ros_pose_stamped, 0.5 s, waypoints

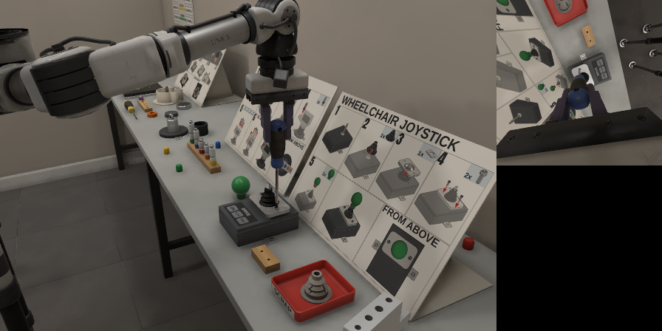R 654 -367 233, 0 0 -100, -94 34 0, 31. Base. Camera 172 -987 541, 50 75 -43, 82 -57 -4
pose: {position: {x: 0.6543, y: -0.3672, z: 0.2326}, orientation: {x: 0.574, y: -0.819, z: -0.003, w: 0.000}}
gripper: {position: 0.0310}
base: {forward: 0.0000, left: 0.0000, turn_left: 0.000}

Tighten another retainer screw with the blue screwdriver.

pose: {position: {x: 0.6528, y: -0.3656, z: 0.2306}, orientation: {x: 0.069, y: -0.998, z: -0.002, w: -0.001}}
gripper: {position: 0.0224}
base: {forward: 0.0001, left: 0.0000, turn_left: 0.000}
